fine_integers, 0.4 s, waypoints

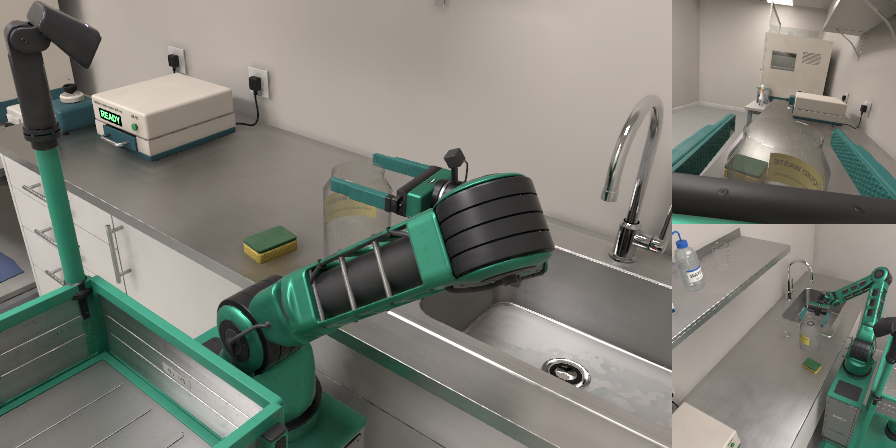R 565 -2 367, -9 100 1, 100 9 0, 128. Camera -283 -677 859, 66 57 -49, 65 -76 0
56484,-220,36699,-11418,-12423,-11426,12763

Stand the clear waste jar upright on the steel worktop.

56520,-600,36772,-11446,-12415,-11405,12800
